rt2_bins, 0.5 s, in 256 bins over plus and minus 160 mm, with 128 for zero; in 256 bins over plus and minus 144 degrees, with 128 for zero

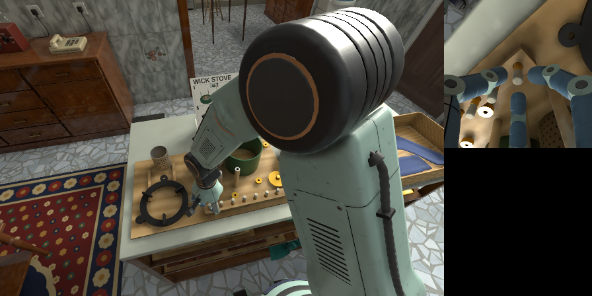R 341 176 892, 0 0 -100, 94 34 0, 25, tips 0 -21 146, 18 10 146, -18 11 146. Base. Head -12 50. Camera 47 194 1534, 63 -13 -77, -21 -98 0

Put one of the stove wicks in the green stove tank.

0 128 128 118 128 128 128 233 128 132 128 125 126 128 131 126 128 128 128 128 128 128
